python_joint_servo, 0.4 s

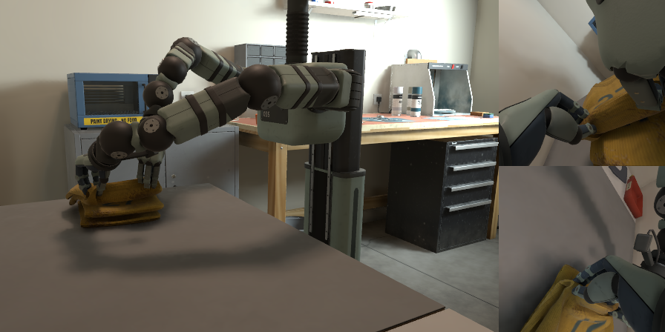R joints 113 -9 62 68 51 -20 -73, 523 86 87, 0 -36 -93, 41 85 -33, 2, tips 9 35 104, 17 47 106, 3 51 104, -10 42 101. L joints 96 19 42 47 -23 -48 -63, 648 68 83, 0 -39 -92, -36 86 -36, 3, tips 12 -24 105, 18 -40 105, 2 -40 106, -11 -38 102. Torso joints 668. Base. Camera 804 1028 310, -49 -85 -19, -87 50 1
right.servo_j([1.973, -0.163, 1.076, 1.195, 0.891, -0.344, -1.269])
right.gripper.move(0.002)
right.move_thumb(0.009, 0.035, 0.104)
right.move_index(0.017, 0.047, 0.106)
right.move_middle(0.003, 0.051, 0.104)
right.move_ring(-0.010, 0.042, 0.101)
left.servo_j([1.675, 0.337, 0.736, 0.827, -0.393, -0.832, -1.108])
left.gripper.move(0.003)
left.move_thumb(0.012, -0.024, 0.105)
left.move_index(0.018, -0.040, 0.105)
left.move_middle(0.002, -0.040, 0.106)
left.move_ring(-0.011, -0.038, 0.102)
torso.move(0.668)
base.move(0.000, 0.000, 0.000)

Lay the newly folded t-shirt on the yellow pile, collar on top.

right.servo_j([1.963, -0.191, 1.064, 1.162, 0.893, -0.357, -1.271])
right.gripper.move(0.000)
right.move_thumb(0.016, 0.063, 0.088)
right.move_index(0.016, 0.026, 0.096)
right.move_middle(0.004, 0.045, 0.101)
right.move_ring(-0.010, 0.041, 0.100)
left.servo_j([1.649, 0.345, 0.750, 0.806, -0.407, -0.844, -1.114])
left.gripper.move(0.000)
left.move_thumb(0.016, -0.057, 0.089)
left.move_index(0.015, -0.022, 0.095)
left.move_middle(0.005, -0.030, 0.100)
left.move_ring(-0.010, -0.038, 0.102)
